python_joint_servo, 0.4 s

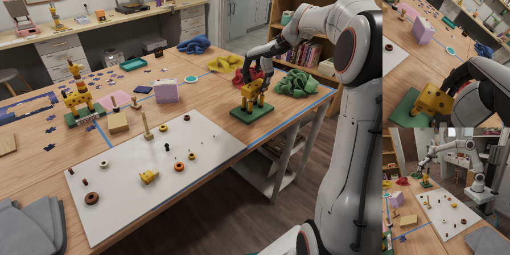R joints 40 18 86 19 61 -79, 622 -322 143, 4 0 -100, 99 11 4, 48, tips 21 28 176, 34 97 178, 8 97 177, -15 61 80, -31 59 72. Torso joints 286. Base. Camera 36 286 586, 69 -36 -63, -50 -86 -7
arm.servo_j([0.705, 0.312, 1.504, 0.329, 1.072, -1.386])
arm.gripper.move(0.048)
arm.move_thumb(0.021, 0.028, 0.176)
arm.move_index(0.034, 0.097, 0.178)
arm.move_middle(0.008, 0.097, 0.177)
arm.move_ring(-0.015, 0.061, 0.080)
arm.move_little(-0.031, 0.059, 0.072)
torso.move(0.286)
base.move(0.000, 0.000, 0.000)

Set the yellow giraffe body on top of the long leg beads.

arm.servo_j([0.703, 0.330, 1.528, 0.352, 1.037, -1.398])
arm.gripper.move(0.033)
arm.move_thumb(0.024, 0.057, 0.170)
arm.move_index(0.032, 0.082, 0.174)
arm.move_middle(0.008, 0.085, 0.173)
arm.move_ring(-0.014, 0.060, 0.079)
